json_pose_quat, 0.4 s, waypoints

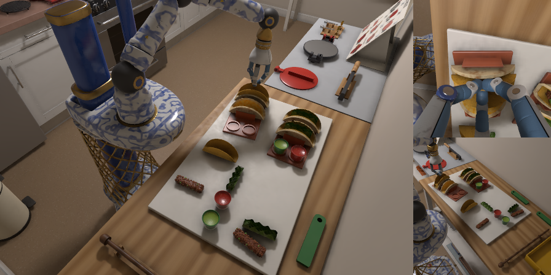R 383 381 109, 3 -16 -99, 96 -28 8, 1, tips 0 -7 147, 7 4 146, -9 5 147. Base. Camera 715 -507 785, -36 56 -74, 84 55 1
{"arm": {"position": [0.383, 0.381, 0.109], "rotation": [0.076, 0.800, 0.594, -0.036], "gripper": 0.001, "thumb": [0.000, -0.007, 0.147], "index": [0.007, 0.004, 0.146], "middle": [-0.009, 0.005, 0.147]}, "base": [0.000, 0.000, 0.000]}

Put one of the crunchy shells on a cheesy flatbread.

{"arm": {"position": [0.383, 0.380, 0.098], "gripper": 0.000, "thumb": [0.000, -0.001, 0.144], "index": [0.001, 0.001, 0.143], "middle": [-0.002, -0.001, 0.143]}}
